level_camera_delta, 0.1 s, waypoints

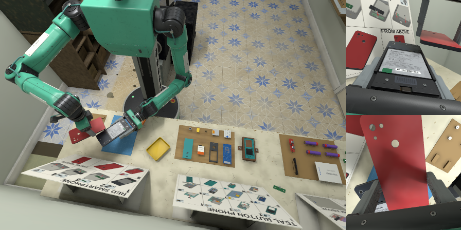R -419 778 361, 1 100 0, -49 1 87, 77. L -302 829 364, -77 0 -63, -63 0 77, 75. Base. Camera 1751, -1 88 48, 100 2 0

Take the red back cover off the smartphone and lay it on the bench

R448507500500509500483 L500499500500500500485 B500500500
